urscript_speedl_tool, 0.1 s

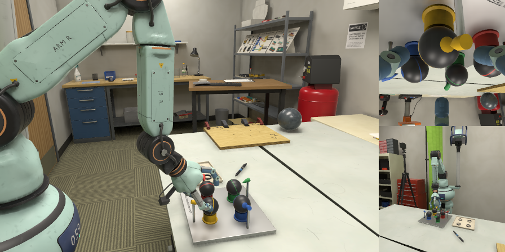R 39 417 656, 51 78 36, -15 -33 93, 77, tips 0 -46 146, 40 23 147, -40 23 146. Base. Camera 522, -1 29 96, 100 2 0

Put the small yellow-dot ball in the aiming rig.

speedl(in_tool([-0.079, 0.044, -0.172, 0.00, 0.00, 0.00]), a=5)
rq_move(117)
set_thumb([0.000, 0.000, 0.000])
set_index([0.000, 0.000, 0.000])
set_middle([0.000, 0.000, 0.000])
set_base([0.000, 0.000, 0.00])
